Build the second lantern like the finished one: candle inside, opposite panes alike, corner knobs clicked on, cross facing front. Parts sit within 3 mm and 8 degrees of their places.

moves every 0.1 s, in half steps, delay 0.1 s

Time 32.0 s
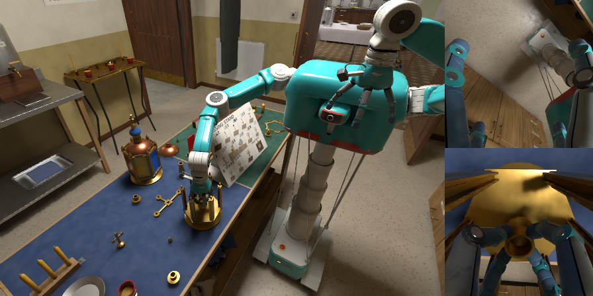C538 R481688407500600500594500534025t500481623i520500622m500520623r481500623e497612474 L591572382499600500415500552126t500573623i573500623m500427623r427500623e655552373

hold
hold
Ri477501487m501476487r523501487
hold
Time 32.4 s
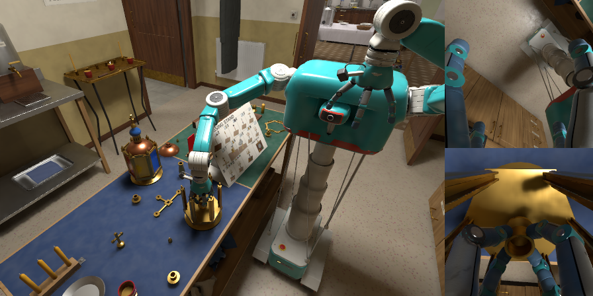C538 R481688407500600500594500534025t500481623i520500622m500520623r481500623e497612474 L591572382499600500415500552126t500573623i573500623m500427623r427500623e655552373

Ri477501487m501476487r523501487
R500496500i477501487m501476487r523501487
Ri477501487m501476487r523501487
R503498501i477501487m501476487r523501487
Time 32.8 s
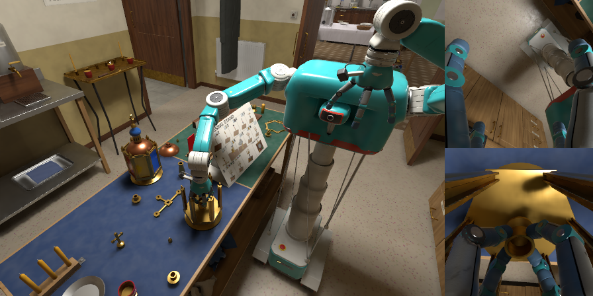C538 R481688407500600500594500534025t500481623i520500622m500520623r481500623e497612474 L591572382499600500415500552126t500573623i573500623m500427623r427500623e655552373

R503500503i477501487m501476487r523501487
R501502504i477501487m501476487r523501487
R501506502i477501487m501476487r523501487
R501510502i477501487m501476487r523501487
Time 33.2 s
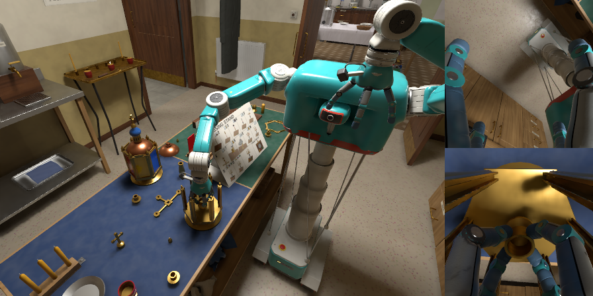C538 R481689407500600500594500534025t500481623i520500622m500520623r481500623e497613474 L591572382499600500415500552126t500573623i573500623m500427623r427500623e655552373

R501512502i477501487m501476487r523501487
R501514502i477501487m501476487r523501487
R501510502i477501487m501476487r523501487
Ri477501487m501476487r523501487
